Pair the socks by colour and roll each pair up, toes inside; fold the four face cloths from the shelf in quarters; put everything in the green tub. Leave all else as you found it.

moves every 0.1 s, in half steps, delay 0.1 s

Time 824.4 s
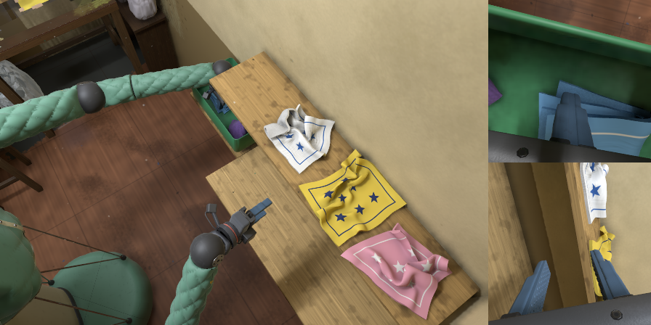C564 R510742332571531563523405521050e421807216 L466823473489599492445500583000e350760442

L492498497
L489498496
L488498495
L486498493
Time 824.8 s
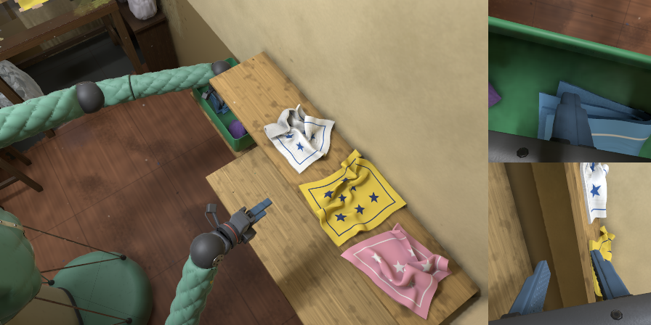C564 R510742332571531563523405521050e421807217 L465823472489599492445500583000e348762443

L488498495
L489498496
L490498498e511492498
L493496498
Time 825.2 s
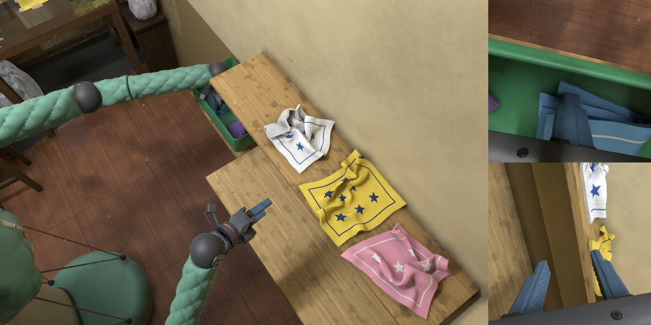C564 R510742332571531563523405521050e421807216 L463823471489599492445500583000e346763443

L494496500
hold
hold
hold
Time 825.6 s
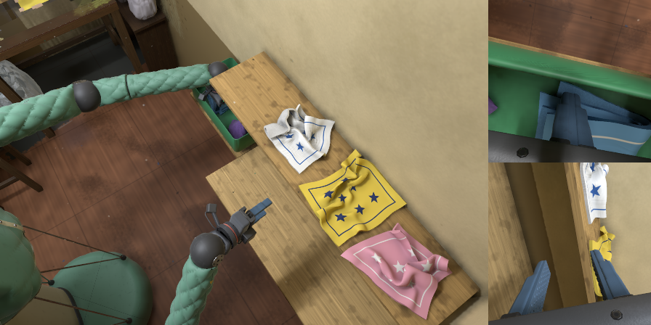C564 R510742332571531563523405521050e421808217 L462823471489599492445500583000e345762444

L499494498
L497492497
L496488498
L494486500
L495486497
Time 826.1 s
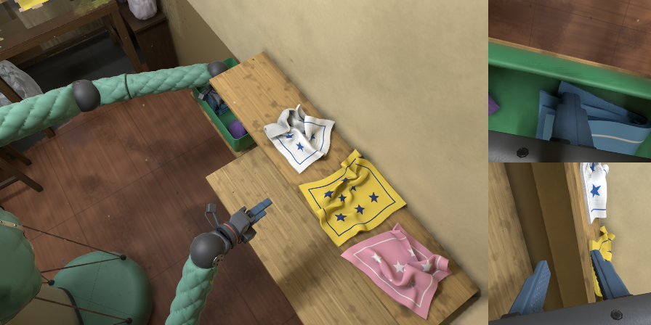C564 R510742332571531563523405521050e421808217 L462822471489599492445500583000e345762445

L493488495
L490492495
L488496495
L485500492
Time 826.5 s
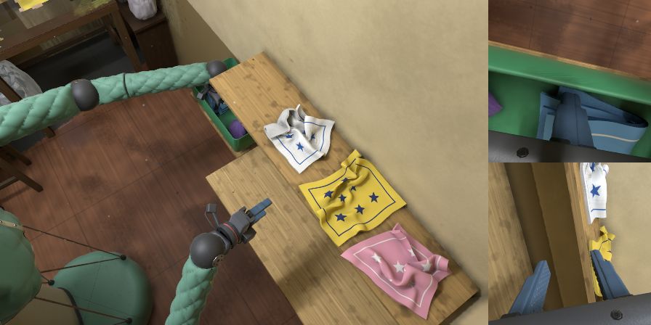C564 R510742332571531563523405521050e421808217 L461820470489599492445500583000e343762446

L484502490
L484502490
L488504492
L493504495
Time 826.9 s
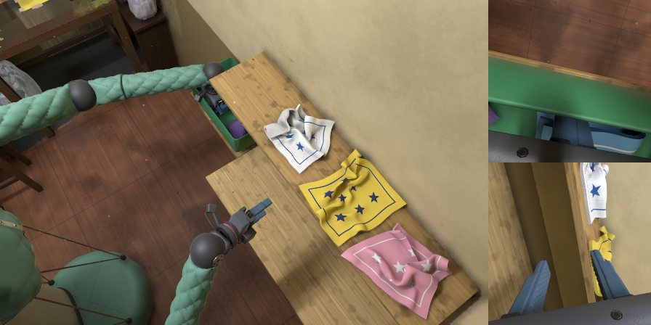C564 R510742332571531563523405521050e421808217 L458822468489599492445500583000e339764446

L496506498
L497506500
L499508498
L499506498
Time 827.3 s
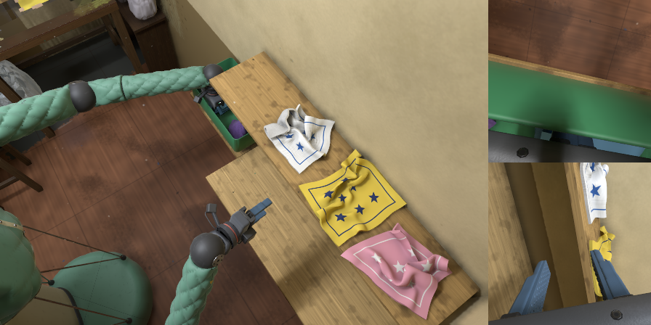C564 R510742332571531563523405521050e421807217 L458823468489599492445500583000e339765446

hold
L497500500
hold
L499498498
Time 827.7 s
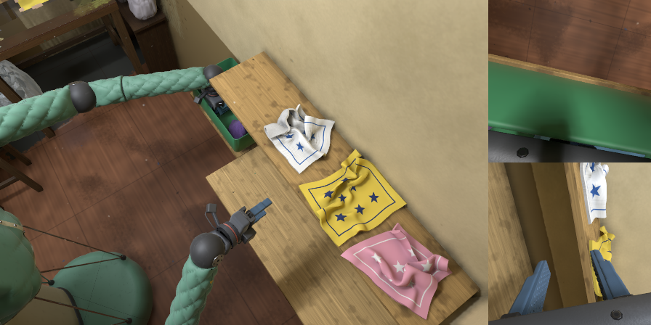C564 R510742332571531563523405521050e421807217 L458824468489599492445500583000e339765446

L500498500
L503498500
L505498503
L507498505
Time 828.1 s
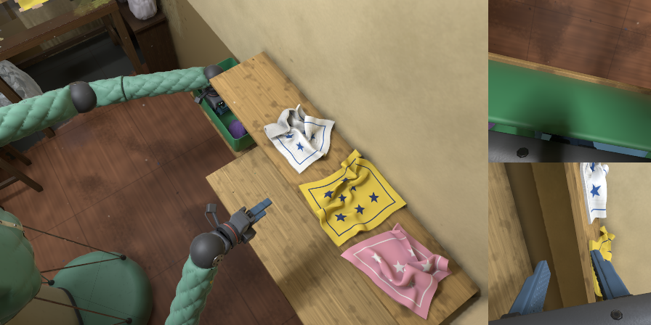C564 R510742332571531563523405521050e421808217 L459824468489599492445501583000e340765446

L508498506
L510498505
L511498506
L511498506
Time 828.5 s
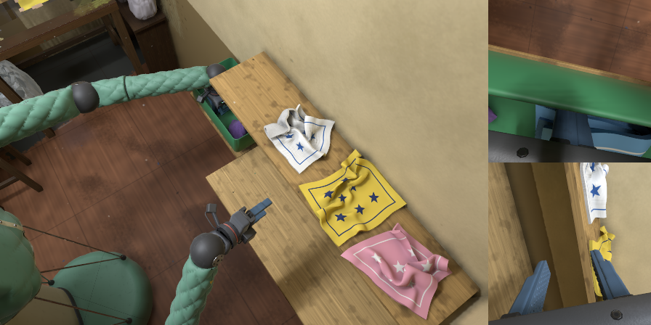C564 R510742332571531563523405521050e421808217 L461824469489599492445500583000e343764445

L511498504
L511498504
L510498505
L508498506
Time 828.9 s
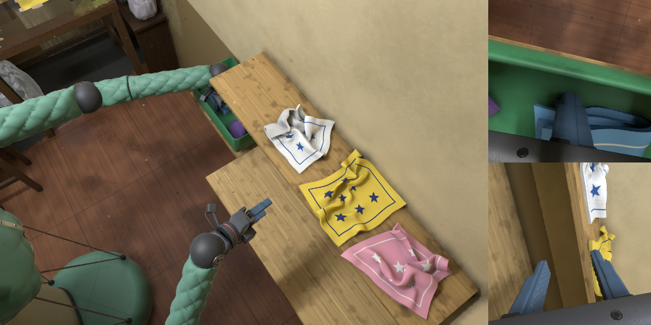C564 R510742332571531563523405521050e421808217 L464824470489599492445501583000e346762443

L507498505
L504498502
hold
hold
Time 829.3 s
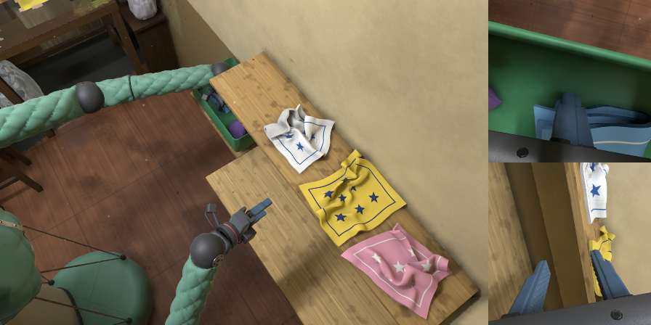C564 R510742332571531563523405521050e421808217 L465824471489599492445500583000e349761442

L497498500
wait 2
L500498500
L503498500
L506498500
L508498501
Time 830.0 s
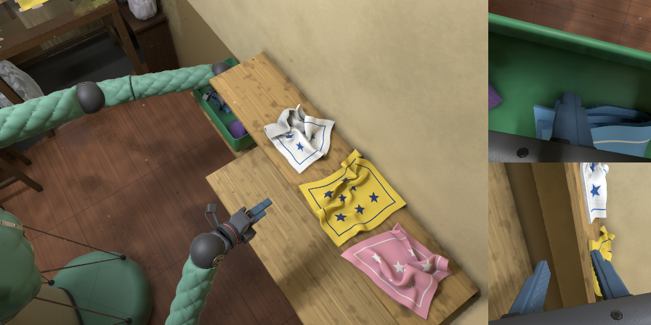C564 R510742332571531563523405521050e421807217 L466824472489599492445500583000e350761442

L508498501
L507498502
L507498502
hold
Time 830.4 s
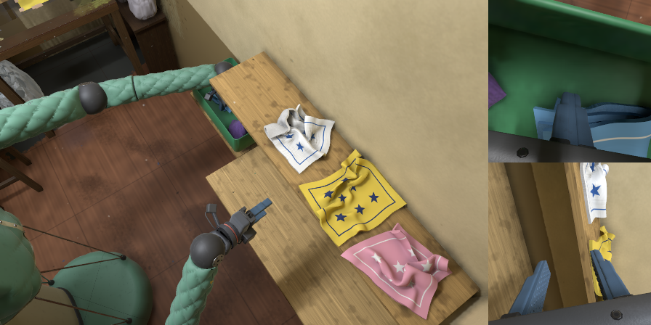C564 R510742332571531563523405521050e421808217 L468824472489599492445500583000e352760441

hold
L497496500
L497494500
L497488500
